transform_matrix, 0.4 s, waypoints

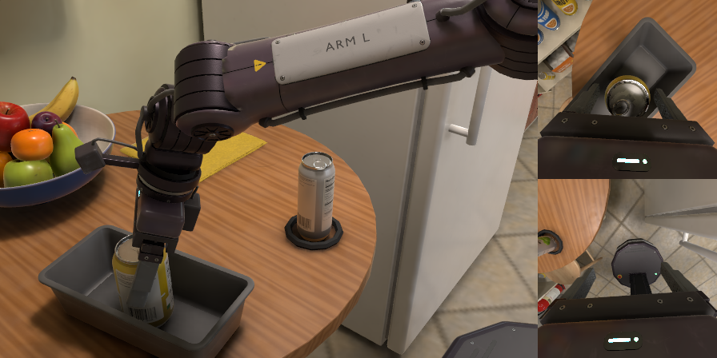R 369 69 229, 0 0 -100, 0 -100 0, 110. L 461 627 87, 23 25 -94, 73 -68 0, 91. Camera 0 948 563, 53 -65 -54, -78 -62 -1
right matrix: 1.000 0.000 -0.002 0.369 0.000 -1.000 -0.002 0.069 -0.002 0.002 -1.000 0.229; gripper: 0.110
left matrix: 0.640 0.733 0.232 0.461 0.688 -0.680 0.252 0.627 0.342 -0.001 -0.940 0.087; gripper: 0.091

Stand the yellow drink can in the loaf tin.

right matrix: 1.000 0.000 -0.001 0.369 0.000 -1.000 -0.001 0.069 -0.001 0.001 -1.000 0.228
left matrix: 0.639 0.733 0.231 0.449 0.689 -0.680 0.252 0.613 0.342 -0.002 -0.940 0.145; gripper: 0.099
